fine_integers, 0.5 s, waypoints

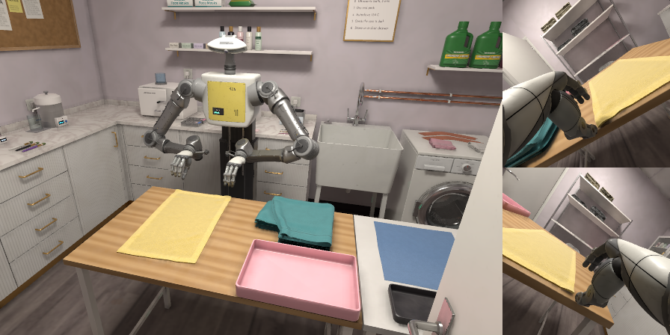R 448 -134 73, 59 0 -81, 81 0 59, 57, tips 13 14 134, 25 88 135, 7 88 135, -11 88 131. L 452 125 66, 51 0 -86, -86 0 -51, 57, tips 13 -15 134, 25 -87 136, 7 -88 135, -11 -88 131. Base. Camera 1722 556 730, -89 -23 -40, -25 97 2
44826,-13357,7288,18567,18636,6100,5722,1265,1429,13377,2497,8751,13523,651,8791,13480,-1123,8836,13148,45224,12532,6649,-19240,19195,-5195,5655,1271,-1474,13392,2486,-8733,13552,673,-8766,13506,-1127,-8816,13123,0,0,0

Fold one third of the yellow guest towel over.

47663,-12742,314,17920,17945,6858,5891,1277,1319,13377,2494,8825,13522,647,8854,13475,-1119,8898,13146,46828,12329,223,-17972,17897,-6894,5933,1277,-1374,13391,2484,-8791,13550,669,-8819,13502,-1123,-8886,13120,-11,0,0
